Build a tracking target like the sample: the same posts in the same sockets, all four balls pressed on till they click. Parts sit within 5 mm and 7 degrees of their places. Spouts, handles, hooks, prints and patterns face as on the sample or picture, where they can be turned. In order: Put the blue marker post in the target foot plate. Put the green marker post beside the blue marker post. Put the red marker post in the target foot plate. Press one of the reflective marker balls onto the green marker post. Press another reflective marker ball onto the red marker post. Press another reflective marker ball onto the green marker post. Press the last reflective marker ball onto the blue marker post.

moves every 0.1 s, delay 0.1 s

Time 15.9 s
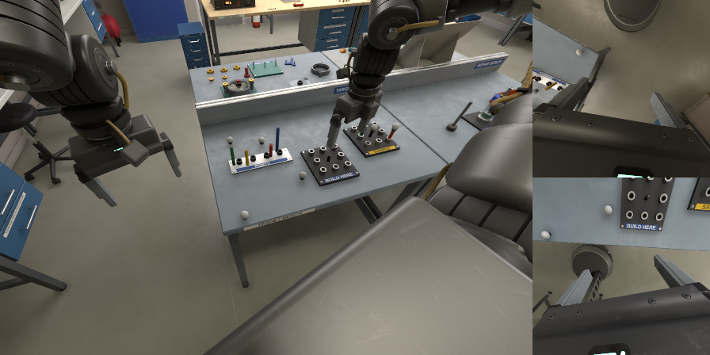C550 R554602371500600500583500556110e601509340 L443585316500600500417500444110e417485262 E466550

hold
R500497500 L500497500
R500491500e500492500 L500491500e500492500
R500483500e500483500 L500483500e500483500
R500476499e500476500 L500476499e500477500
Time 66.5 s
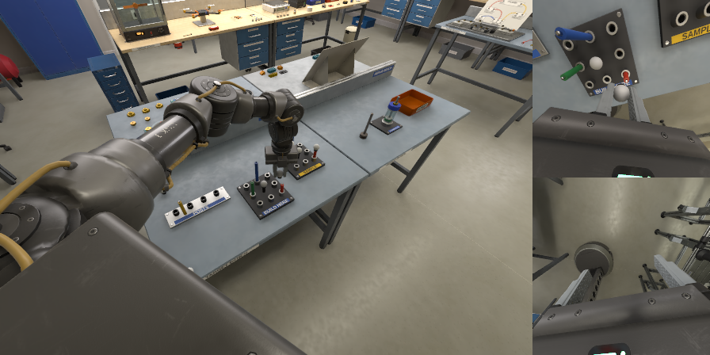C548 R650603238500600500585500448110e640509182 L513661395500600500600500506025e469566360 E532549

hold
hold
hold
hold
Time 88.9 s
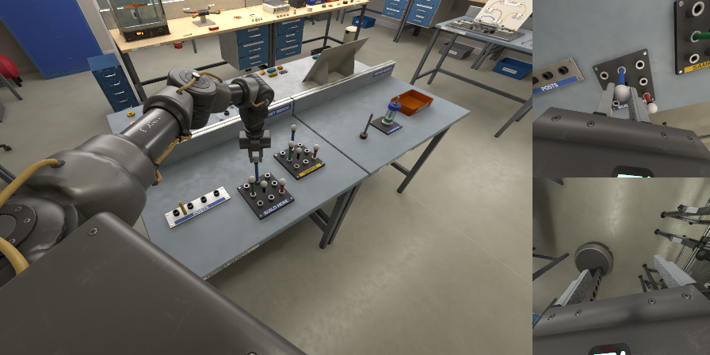C548 R650603238500600500585500448110e640509182 L489656409500600500600500506025e458563362 E532549

hold
hold
L499501500
L499499500
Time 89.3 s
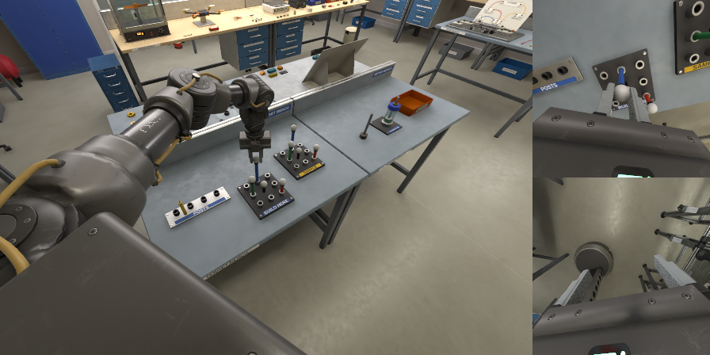C548 R650603238500600500585500448110e640509182 L489656410500600500600500506025e458563363 E532549

L499498500
hold
hold
L500499499
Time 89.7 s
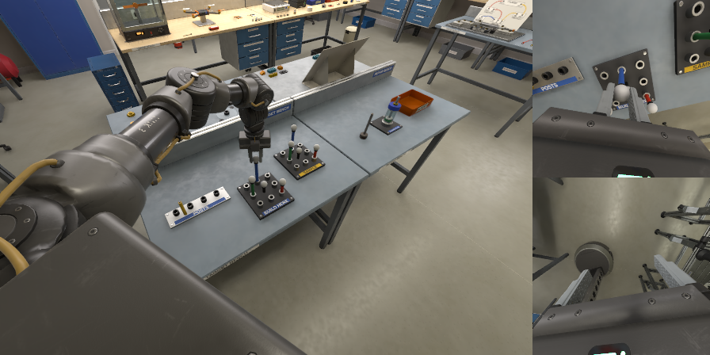C548 R650603238500600500585500448110e640509182 L489656409500600500600500506025e458563362 E532549

hold
hold
L500500500500500500510
hold
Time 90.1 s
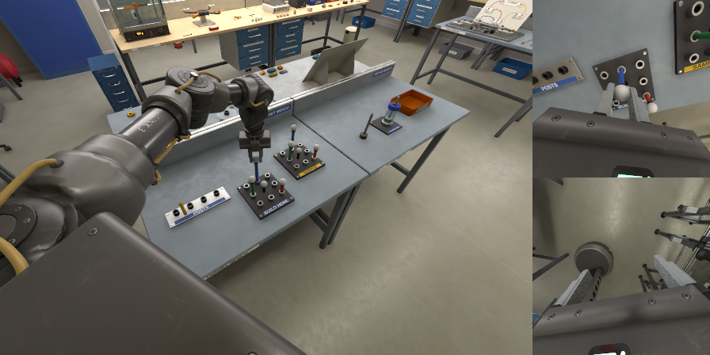C548 R650603238500600500585500448110e640509182 L489656409500600500600500506025e457563362 E532549

hold
hold
L500495500
L500486500
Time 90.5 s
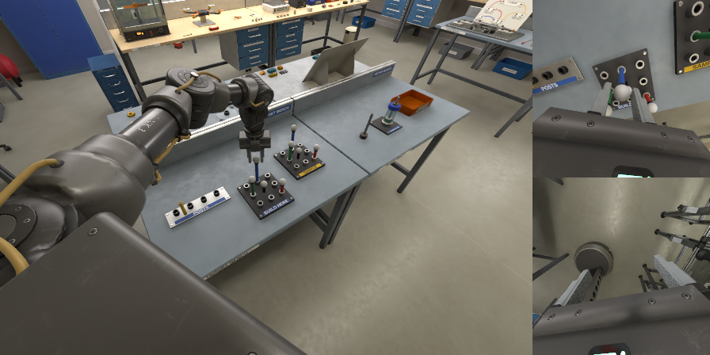C548 R650603238500600500585500448110e640509182 L489656409500600500600500506035e457563362 E532549

L499473499500500500535
L498460497
L496454490e477464504
L494458480e471460501
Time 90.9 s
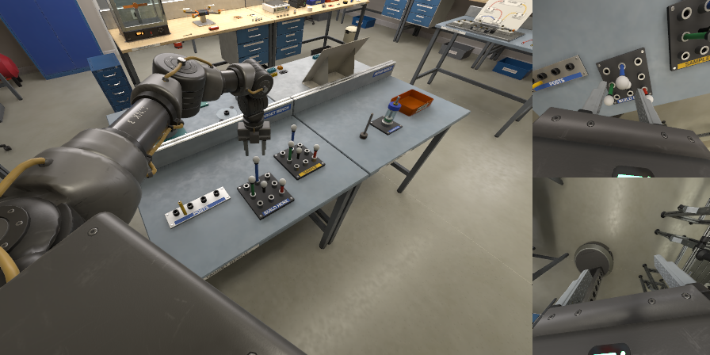C549 R650603238500600500585500448110e640509182 L489644409500600500600500506058e454556363 E532549

L491470472e468467499
L491482472e471479498
L492492476e479489498
L495497484e486490498
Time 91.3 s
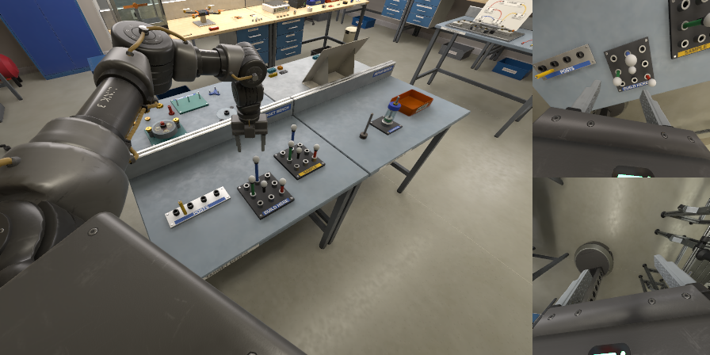C548 R650603238500600500585500448110e640509182 L486632399500600500600500506070e442543364 E532549

L497499490
hold
hold
hold
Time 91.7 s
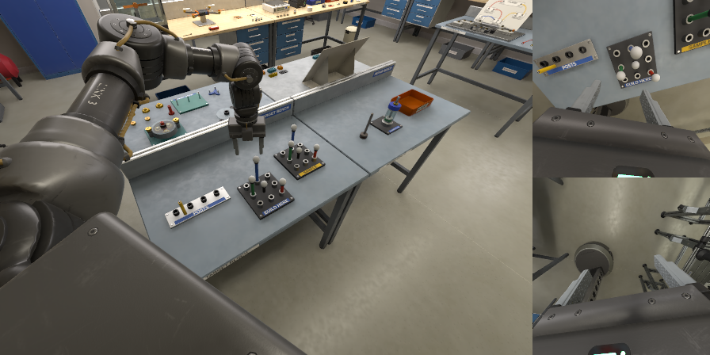C548 R650603238500600500585500448110e640509182 L485632395500600500600500506070e438540363 E532549

hold
hold
hold
hold
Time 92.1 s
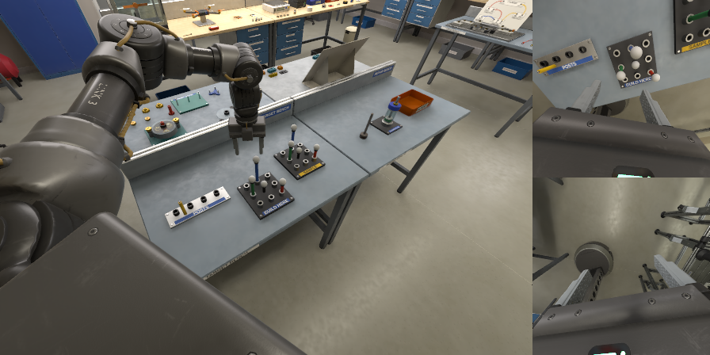C548 R650603238500600500585500448110e640509182 L485632395500600500600500506070e438540363 E532549

hold
hold
L500500500
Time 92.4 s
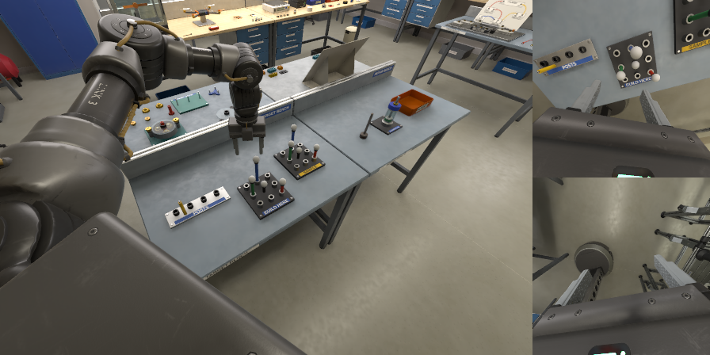C548 R650603238500600500585500448110e640509182 L485632395500600500600500506070e438540363 E532549

done
